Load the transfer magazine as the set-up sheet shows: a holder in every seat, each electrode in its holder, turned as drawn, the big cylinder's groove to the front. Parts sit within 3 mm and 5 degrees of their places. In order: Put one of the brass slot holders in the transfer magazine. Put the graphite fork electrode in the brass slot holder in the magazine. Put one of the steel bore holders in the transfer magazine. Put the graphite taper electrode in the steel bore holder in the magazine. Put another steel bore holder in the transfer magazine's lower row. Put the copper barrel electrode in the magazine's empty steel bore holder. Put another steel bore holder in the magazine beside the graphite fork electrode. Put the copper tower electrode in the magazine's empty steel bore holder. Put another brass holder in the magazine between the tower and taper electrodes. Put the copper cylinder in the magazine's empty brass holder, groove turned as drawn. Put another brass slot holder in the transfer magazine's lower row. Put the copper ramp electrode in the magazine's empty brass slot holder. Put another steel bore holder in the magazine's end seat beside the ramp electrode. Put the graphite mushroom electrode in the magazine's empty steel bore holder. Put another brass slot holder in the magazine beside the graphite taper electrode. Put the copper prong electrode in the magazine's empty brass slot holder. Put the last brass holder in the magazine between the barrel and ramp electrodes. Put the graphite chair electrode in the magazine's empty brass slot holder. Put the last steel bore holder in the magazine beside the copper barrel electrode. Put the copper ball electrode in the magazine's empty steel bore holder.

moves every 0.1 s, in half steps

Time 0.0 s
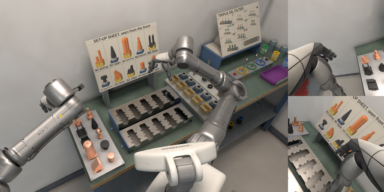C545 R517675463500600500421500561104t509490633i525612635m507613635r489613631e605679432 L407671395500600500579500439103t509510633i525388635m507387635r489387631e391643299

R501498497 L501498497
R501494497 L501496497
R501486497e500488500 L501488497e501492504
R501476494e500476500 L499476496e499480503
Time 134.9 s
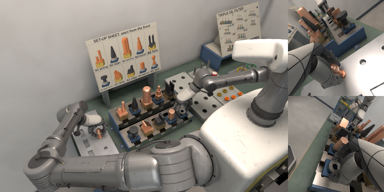C545 R551726444501600497405500468035t514525634i526576635m506576635r489547560e659660446 L436733412501600500413501450023t515469634i526430636m507430635r489456571e423651322

Rt500500499m500501500 Lt501492500i500505500m500505500
R502498499t500498500i500502500m500502500 Lt500497500i500505500m500505500
R502494499t499493500i500507500m500506500r500499503 Lt500500499i500502499m500501499
R502488499t498491500i500510500m500509500r500499505 Lt500495498i499504499m500503499r500500498
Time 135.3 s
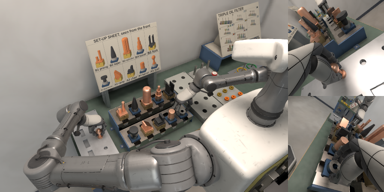C545 R551726444501600497405500468041t514522634i526579635m506579635r489547561e659660447 L436733412501600500413501450010t516464634i526437635m507437635r489456571e423651322

R501480497t498490500i500511500m500510500r500499506 Lt501489496i499505498m500505497r500500497
R501476497t499491500i500510500m501510500r500499506 Lt501485495i499507498m500507497r500500497
R501470497t498491500i500510500m501510500r500498505 Lt501486495i499507497r500500497
R502466496t498490500i500510500m500511500r500498504 Lt501486495i498508497m499507497r500500497
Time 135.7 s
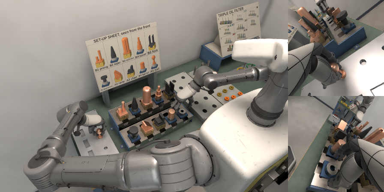C545 R551722444501600497405500468067t512510634i526593636m507592636r489545569e659657447 L436733412501600500413501450006t517461633i526439635m507438634r489456568e423651322

R503460498t498490500i500510500m500511500 Lt501486495r500500497
R502456499t498489500i500510500m500511500 Lt501486495r500499497
R502454499t498490500i500510500m500510500 Lt501486495r500499497
R501454497t499490499i499505500m500510500 L502494499t500486495r500499497
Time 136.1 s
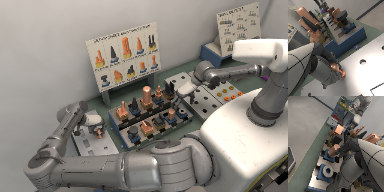C545 R551713444501600497405500468095t510496634i526606636m507607636r489543571e660652449 L436733412501600500413501450006t517461633i525439635m506439634r489455564e423651322

R502456499i499505499 L502480499t500486495r500499497
R503462501i500506498 L502460499t500486496e493474500
R508468505498502501500i500504499 L510434501t500486496r500499499
R512472511498504501500i500501500 L524414504500502500500t500486495r500499499
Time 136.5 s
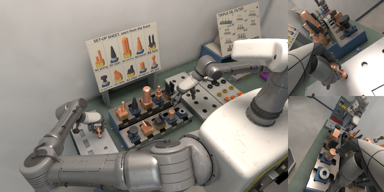C545 R551706445501600497405500468104t509490633i525613634m507613636r489543571e661648450 L436726413501600500414501450006t517461633i525438635m506438634r489454561e421646321

R519476521500508500500 L544406509500506500500t500487495
R522480526500510500500 L563410516500508500500t500487495
R525482531500512500500 L581418522500510500500t500487496
R527484535503512501500 L586426523502512499500t499487496e499474532
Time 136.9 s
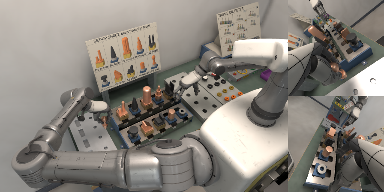C545 R555701450501600496403500474104t509490633i525612635m507613636r489543571e665643449 L448709416500600501411500454006t517461633i525438635m506439634r489454560e420639322

R528484536503514501500 L595438524501512497500t499487496e503480541
R528486536502514499500 L600446526501514497500t499487495
R528488536500514500500 L605460525501514497500t499487495
R529490538500514500500 L606470527502514499500t499488496
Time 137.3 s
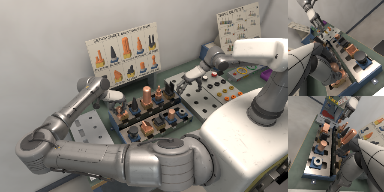C545 R560699458500600497401500484104t509490633i525612635m507613636r489543571e670638447 L467698421501600501407501463006t517461633i525438635m506439634r489454560e421636330

R529492538503516501500 L608482527502514499500t499487496
R529490538503516501500 L611486528502516499500t499487496e525514575
R528490536503514501500e515478493 L611488528501516497500t499487495e530512579
R528490536502514499500 L610490526501516497500t499487495e534514578
